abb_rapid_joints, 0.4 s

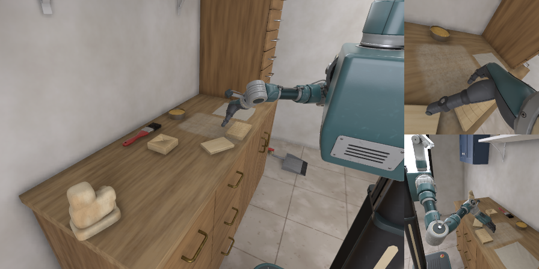R joints 3 63 -19 130 16 -88 95, 450 -325 57, 20 4 -98, 64 -76 11, 95, tips 77 -26 98, 21 65 126, 4 104 125, -12 107 122, -35 119 90. Torso joints 690. Camera 139 541 491, 41 -77 -49, -88 -47 2
MoveAbsJ [2.9,63.2,-19.0,129.8,16.0,-88.4,94.7], vmax, fine, tool0;
g_MoveTo 95.5;
Set_thumb [77.5,-26.3,98.3];
Set_index [20.7,64.7,125.5];
Set_middle [4.0,103.7,125.3];
Set_ring [-12.4,107.0,121.5];
Set_little [-35.4,118.8,90.0];
Set_torso [690.3];

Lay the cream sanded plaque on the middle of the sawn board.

MoveAbsJ [7.3,61.2,-21.8,131.0,16.8,-92.1,90.7], vmax, fine, tool0;
g_MoveTo 96.0;
Set_thumb [18.4,-12.3,123.2];
Set_index [20.7,105.7,124.5];
Set_middle [4.0,106.7,125.3];
Set_ring [-12.4,106.0,121.5];
Set_little [-28.4,104.7,102.0];
